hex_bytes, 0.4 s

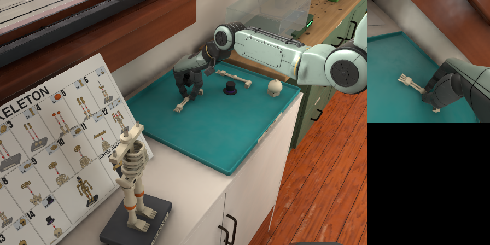R 16 669 974, 3 100 7, -86 -1 52, 0, tips 19 43 149, 21 68 152, 8 52 89, -13 49 80. Camera 694, 0 63 78, 100 0 0

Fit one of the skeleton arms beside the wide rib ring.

7F67FE766800800800FFF80C8547E880F7AB7E88007FF7B58008017B4
